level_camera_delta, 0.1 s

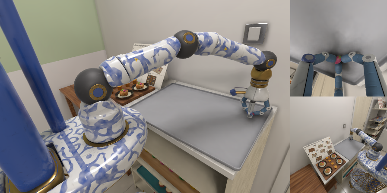R 438 454 593, 1 100 0, 69 -1 72, 13, tips 0 -15 132, 13 8 132, -12 7 132. Base. Camera 460, -5 46 89, 99 11 0

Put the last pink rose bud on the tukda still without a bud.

R499492500500500500487t500502499i497498499m502499499 B500500500
